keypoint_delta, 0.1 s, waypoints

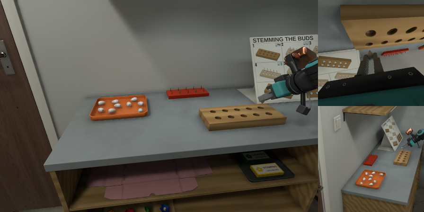R 389 292 656, -27 64 72, -94 0 -35, 15. Camera 1155, -1 43 90, 100 3 0

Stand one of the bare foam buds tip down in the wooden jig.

R500511501495503495503503498
